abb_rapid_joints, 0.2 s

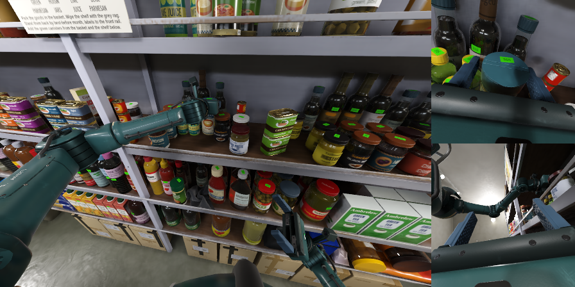R joints -1 24 -24 86 -14 81 -122, 357 -116 1046, 12 65 75, 99 -17 -1, 100. L joints 82 34 -78 92 13 -59 -106, 700 149 1229, 98 -1 -21, -1 -100 2, 80. Torso joints 494. Base. Head 10 35. Camera 116 15 1439, 81 14 -57, 17 -98 0
T_ROB_R: MoveAbsJ [-1.3,23.8,-23.7,86.3,-13.5,81.3,-121.7], vmax, fine, tool0;
T_ROB_R: g_MoveTo 100.0;
T_ROB_L: MoveAbsJ [81.8,34.3,-77.9,91.7,12.5,-58.7,-105.8], vmax, fine, tool0;
T_ROB_L: g_MoveTo 80.2;
Set_torso [493.6];
Set_base [0.0,0.0,0.0];
Set_head [10.0,35.0];

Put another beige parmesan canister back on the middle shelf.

T_ROB_R: MoveAbsJ [-1.3,23.8,-23.7,86.4,-13.5,81.2,-121.7], vmax, fine, tool0;
T_ROB_L: MoveAbsJ [81.9,35.4,-77.6,94.6,12.8,-60.5,-105.7], vmax, fine, tool0;
Set_base [0.0,-0.2,0.0];
